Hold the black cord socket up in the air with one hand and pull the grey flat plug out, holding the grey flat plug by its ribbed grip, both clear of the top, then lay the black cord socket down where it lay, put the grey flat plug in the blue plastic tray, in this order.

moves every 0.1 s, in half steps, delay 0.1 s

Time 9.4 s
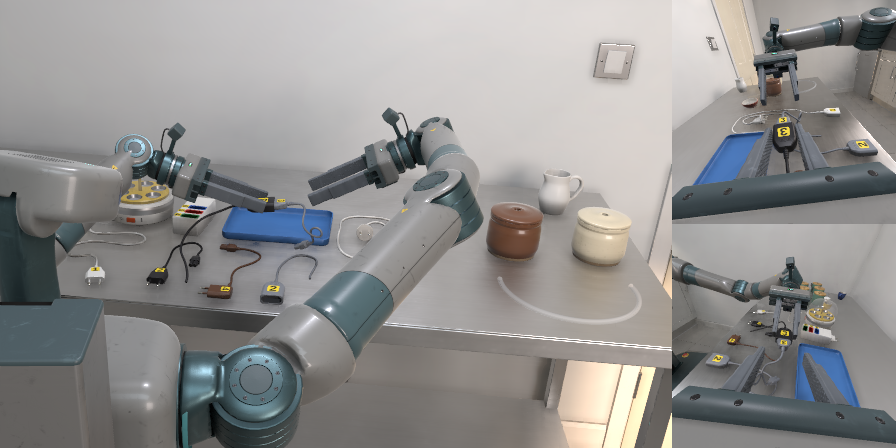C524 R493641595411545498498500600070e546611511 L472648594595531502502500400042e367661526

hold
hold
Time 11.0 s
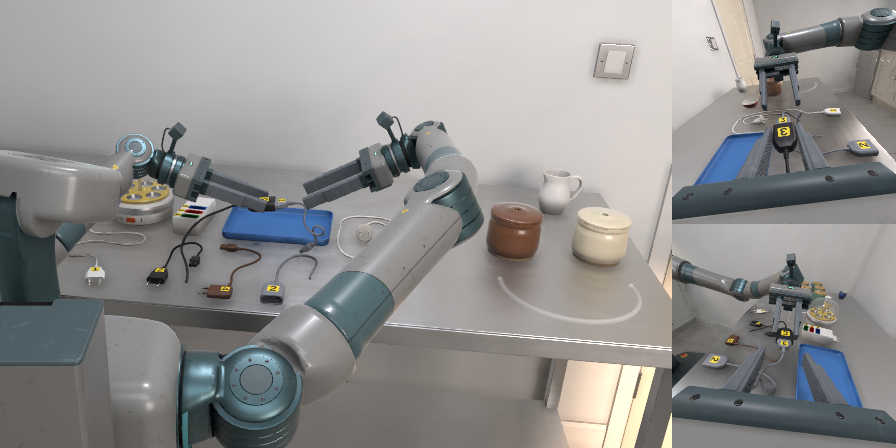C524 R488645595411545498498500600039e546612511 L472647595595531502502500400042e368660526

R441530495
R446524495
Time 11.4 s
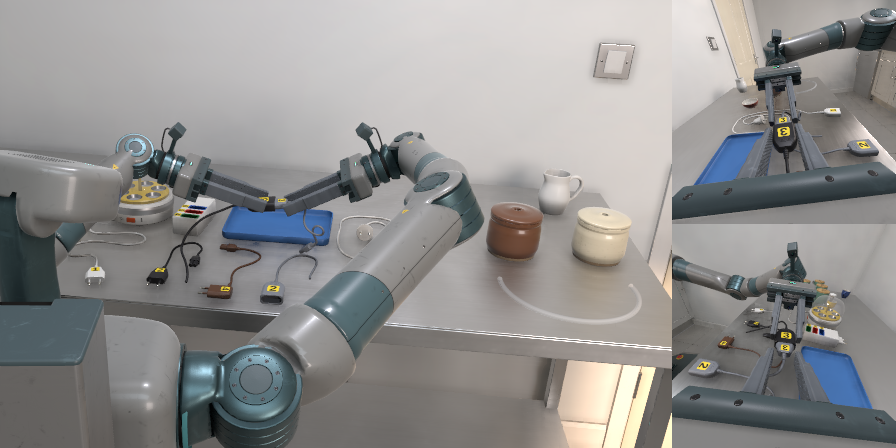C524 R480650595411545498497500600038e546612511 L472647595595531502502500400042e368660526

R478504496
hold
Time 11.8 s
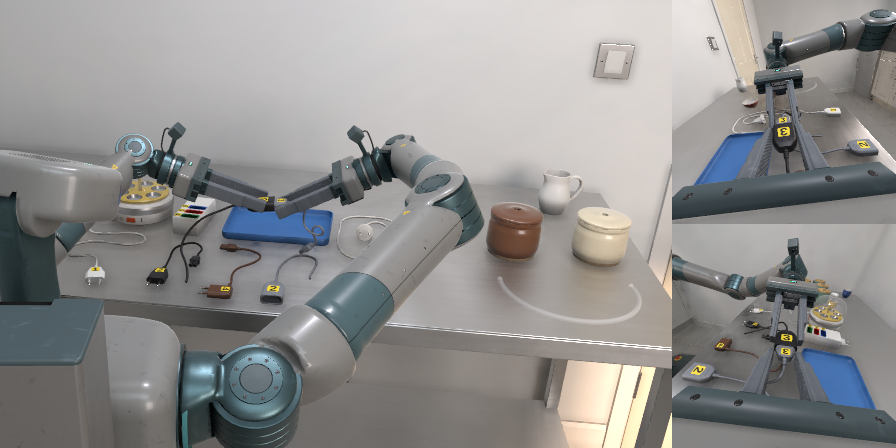C524 R477651595411545498498500600038e546613511 L471647595595531502502500400042e368660526

hold
hold
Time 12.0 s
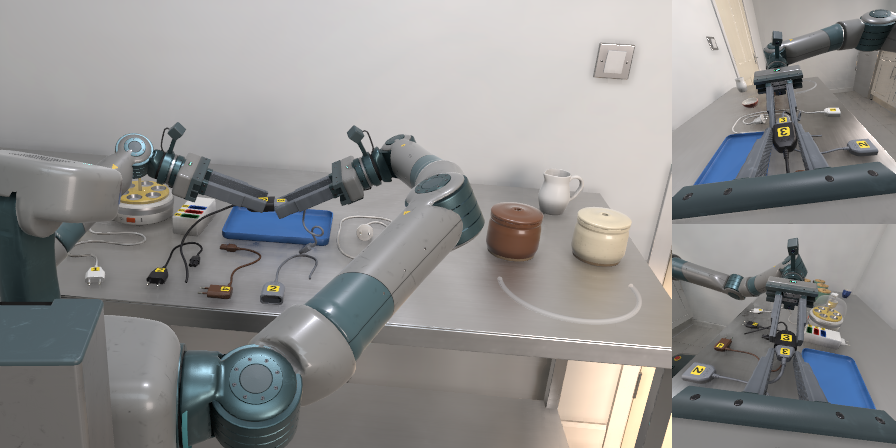C524 R477651595411545498498500600034e546613511 L471647595595531502502500400042e368660526

hold
hold
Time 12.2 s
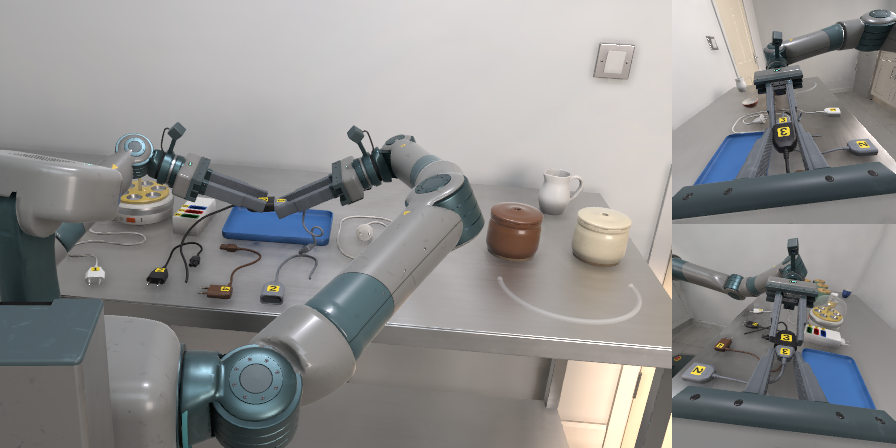C524 R477651595411545498498500600034e546613511 L471647595595531502502500400042e368660526

hold
R504496498 L498498496
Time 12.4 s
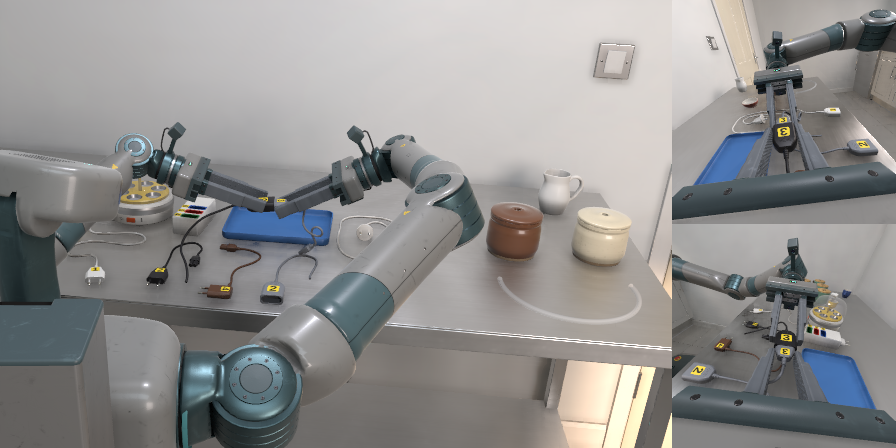C524 R477651595411545498498500600034e546613511 L471647595595531502502500400042e368660526

R514496498 L492498497
R531494498 L485498496
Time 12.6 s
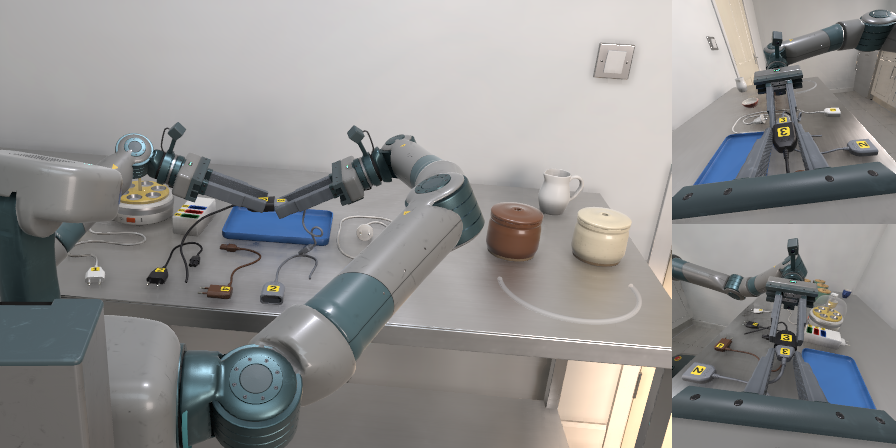C524 R478651595411545498497500600034e546613511 L472647595595531502502500400042e368660526

R548494499 L475500496
R557492501 L468502499
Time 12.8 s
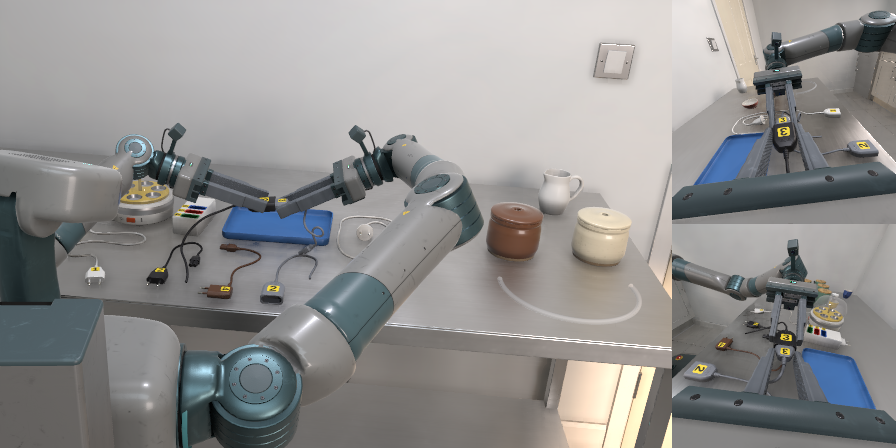C524 R479650595411545497497500600035e546613511 L472647594595530502502500400042e368661526

R554494501 L466502499
R531492498 L480498497
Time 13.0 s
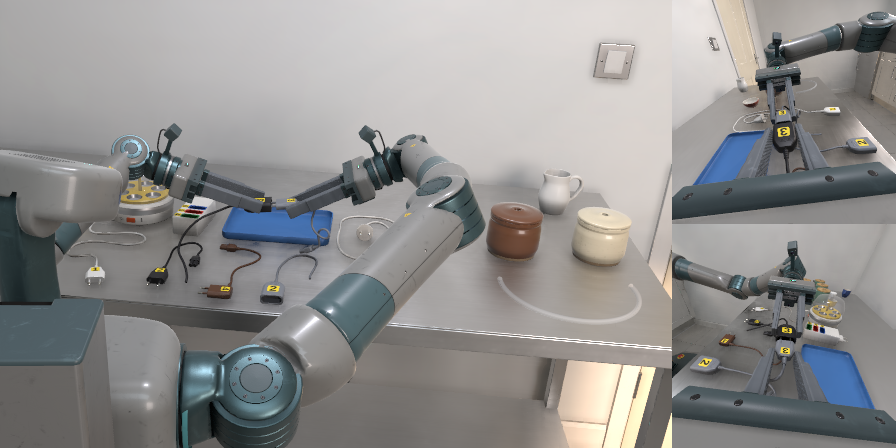C524 R485650595411545498498500600034e547614511 L468648595595531502502500400042e365662526

R515496496 L490498497
R508496496
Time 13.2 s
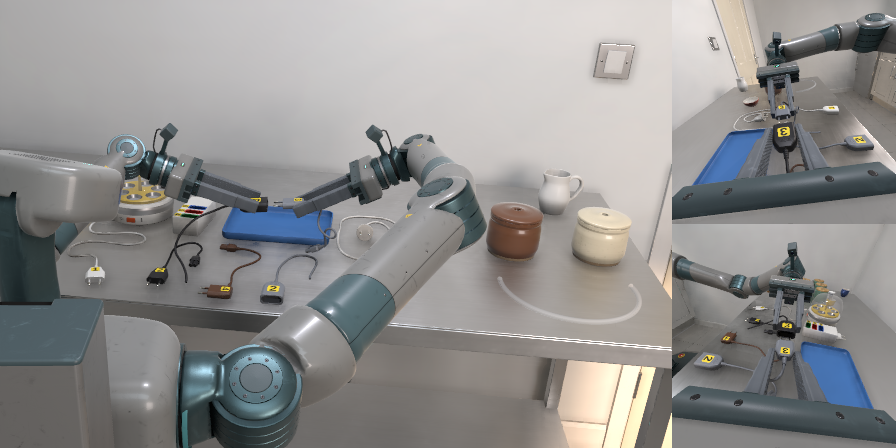C524 R487650595411545498498500600034e547614511 L468648595595531502502500400042e365662526

hold
R500496497
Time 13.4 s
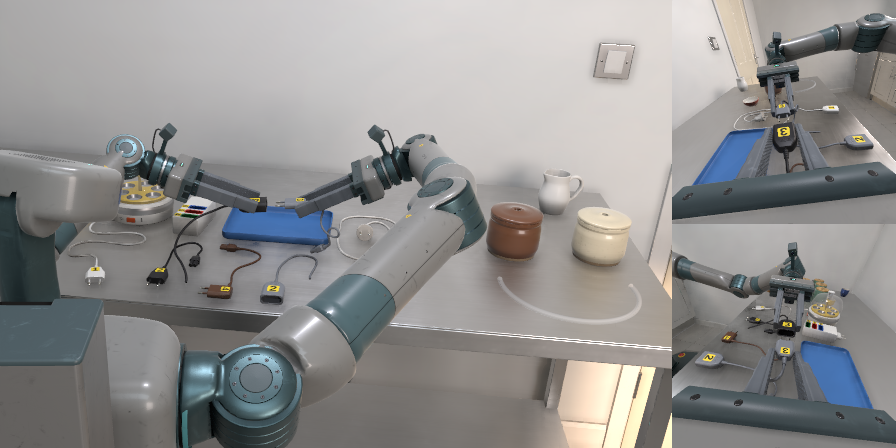C524 R487650595411545498498500600034e547614511 L467648595595531502502500400042e364662526

L498496496
hold
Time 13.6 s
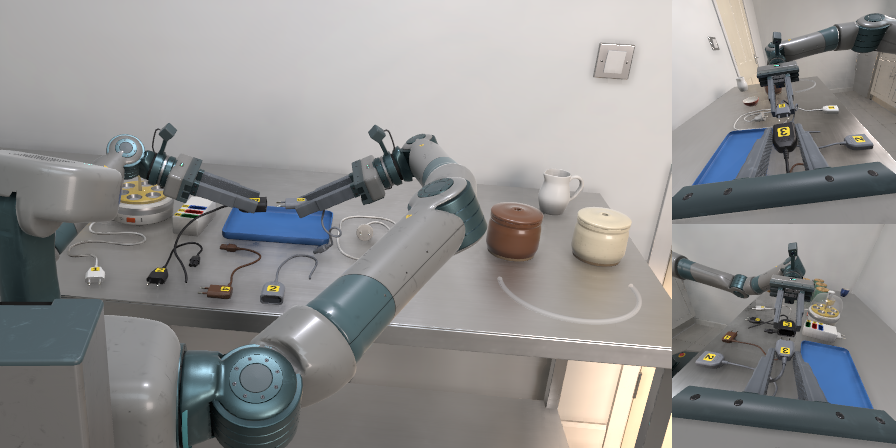C524 R487650595411545498498500600034e547614511 L467648595595531502502500400042e364662526

hold
hold
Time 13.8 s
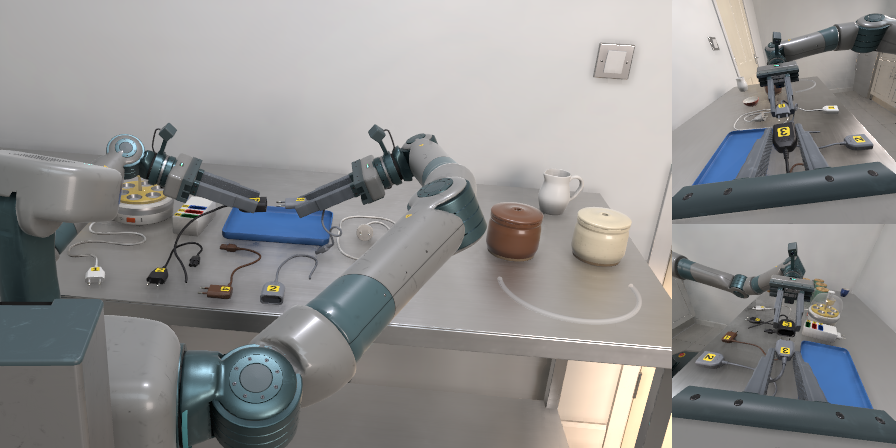C524 R487650595411545498498500600034e547614511 L467648595595531502502500400042e364662526

hold
hold
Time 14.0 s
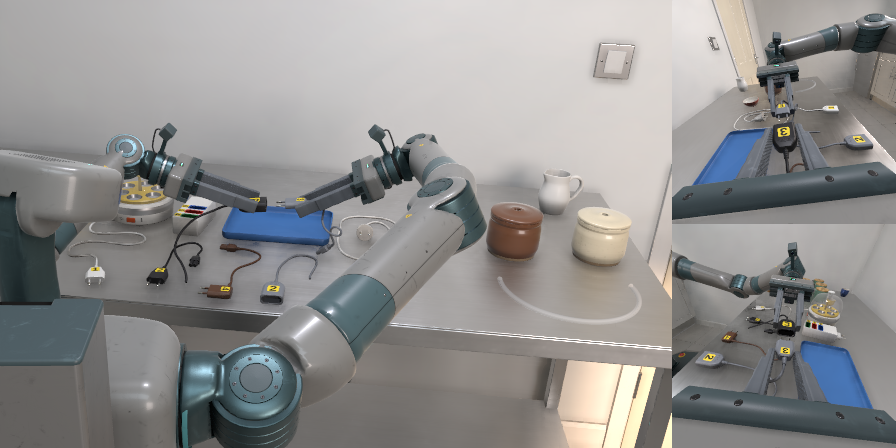C524 R487650595411545498498500600034e547614511 L467648595595531502502500400042e364662526

hold
hold
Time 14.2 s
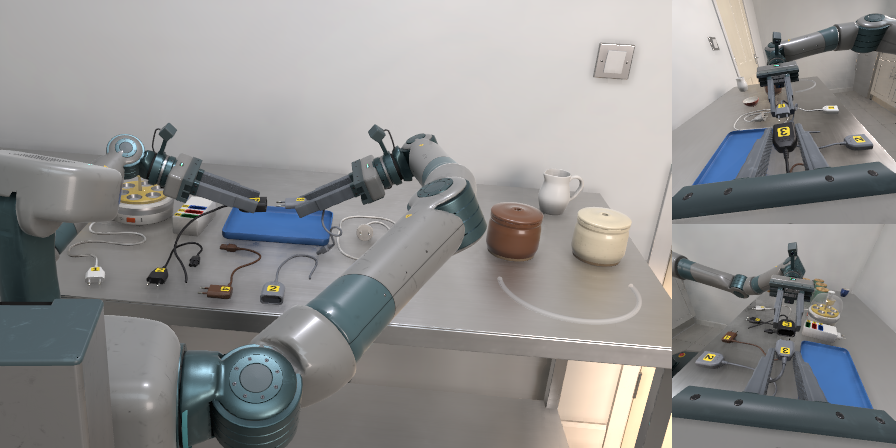C524 R487650595411545498498500600034e547614511 L467648595595531502502500400042e364662526

hold
hold
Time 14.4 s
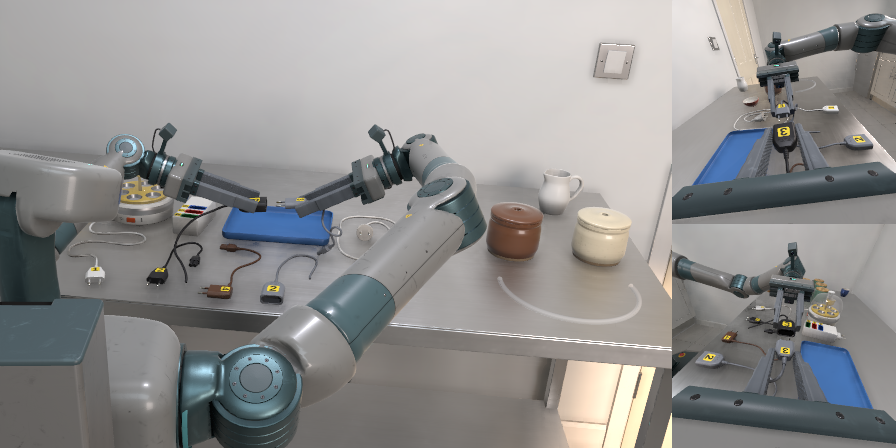C524 R487650595411545498498500600034e547614511 L467648595595531502502500400042e364662526

hold
R497498500501502498500 L500500500
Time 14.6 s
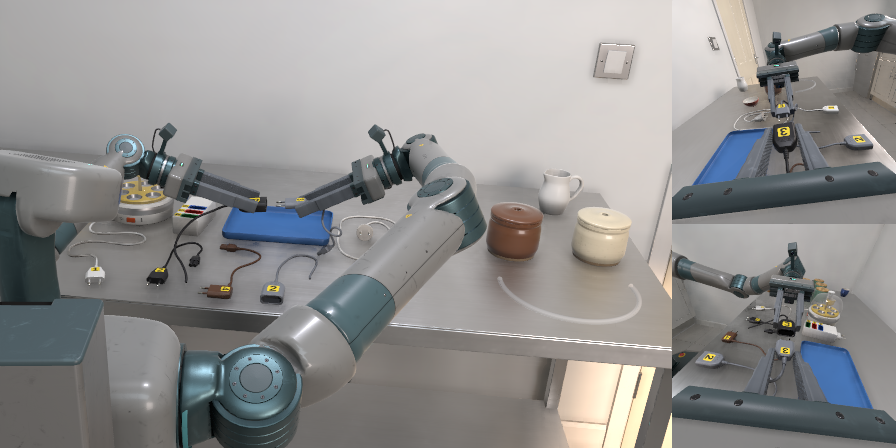C524 R487650595411545498498500600034e547614511 L467648595595531502502500400042e364662526

R498500519500510497500 L507506520502494501500
R500504540498520493500 L518516543505486504500
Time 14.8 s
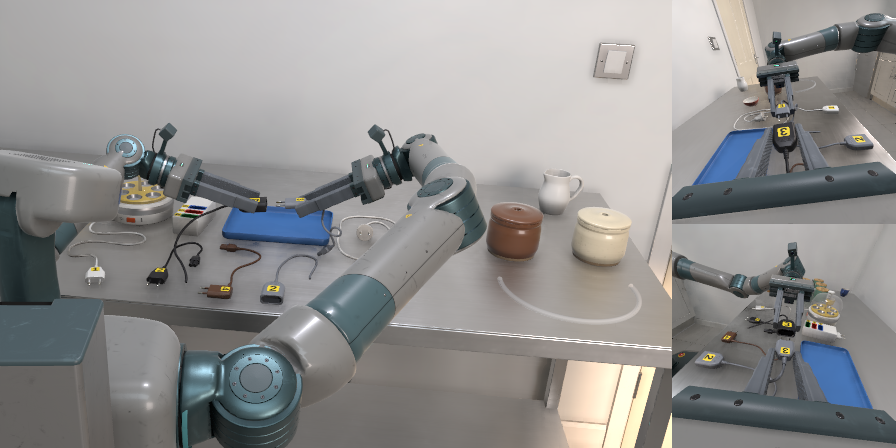C524 R487650596411546499499500600034e547614511 L468648596595531502503500400042e365661526

R501506558497530490500 L525528569508476509500
R501508566497536488500 L531540588512468511500
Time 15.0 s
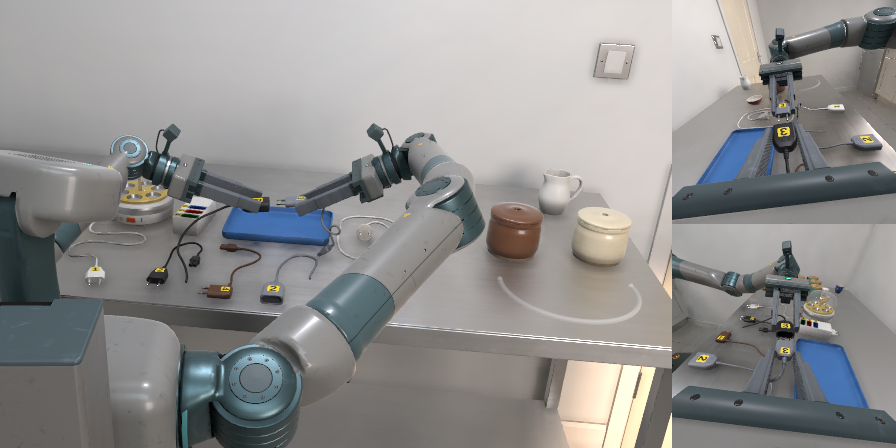C524 R487651601412548505506501600034e546613511 L470650601594533508508502400042e368660526

R503508565497540488500 L532546597512464511500
R505510564497542488500 L532552594513462512500
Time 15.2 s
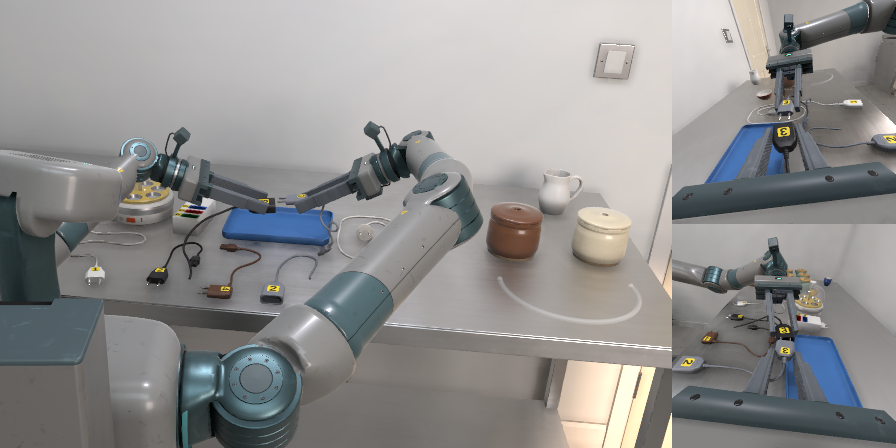C524 R488652606415551513517502599034e545612511 L473654608592535517516505401042e371658526

R507512563495542486500 L526558585512466511500
R509512562495542486500 L521558571511472508500
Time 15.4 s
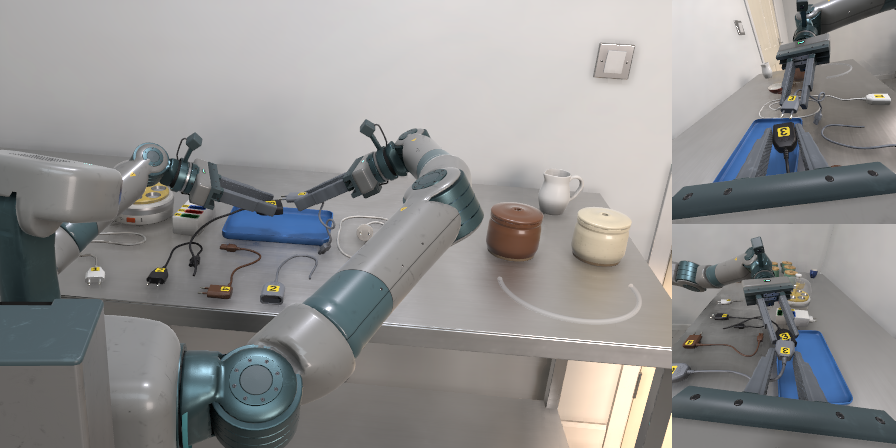C524 R488653611419554522528503596034e545610511 L475659616589538527526509404042e375657526

R510514560496542485500 L516556552506482505500
R511514558496542485500 L511554536
